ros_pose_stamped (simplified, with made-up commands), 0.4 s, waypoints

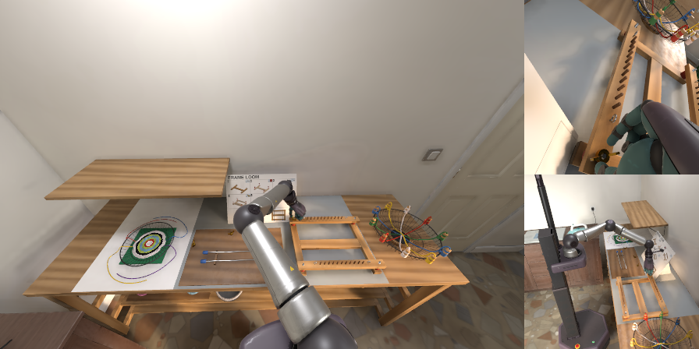R 638 -170 86, 6 17 -98, -33 -93 -18, 13, tips 17 28 124, 15 67 125, 7 44 75, -10 40 66, -21 39 60. Base. Camera 30 138 889, 78 -15 -60, -19 -98 0
pose: {position: {x: 0.6381, y: -0.1696, z: 0.0862}, orientation: {x: -0.981, y: 0.172, z: -0.016, w: 0.088}}
gripper: {position: 0.0126}
thumb: {thumb_x: 0.0166, thumb_y: 0.0276, thumb_z: 0.1242}
index: {index_x: 0.0150, index_y: 0.0667, index_z: 0.1248}
middle: {middle_x: 0.0067, middle_y: 0.0438, middle_z: 0.0748}
ring: {ring_x: -0.0100, ring_y: 0.0404, ring_z: 0.0662}
little: {little_x: -0.0210, little_y: 0.0387, little_z: 0.0598}
base: {forward: 0.0000, left: 0.0000, turn_left: 0.000}

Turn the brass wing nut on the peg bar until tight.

pose: {position: {x: 0.6381, y: -0.1696, z: 0.1042}, orientation: {x: -0.933, y: -0.348, z: 0.035, w: 0.080}}
gripper: {position: 0.0135}
thumb: {thumb_x: 0.0171, thumb_y: 0.0281, thumb_z: 0.1241}
index: {index_x: 0.0148, index_y: 0.0667, index_z: 0.1257}
middle: {middle_x: 0.0066, middle_y: 0.0438, middle_z: 0.0733}
ring: {ring_x: -0.0101, ring_y: 0.0406, ring_z: 0.0654}
little: {little_x: -0.0206, little_y: 0.0386, little_z: 0.0598}
base: {forward: -0.0001, left: 0.0000, turn_left: 0.000}
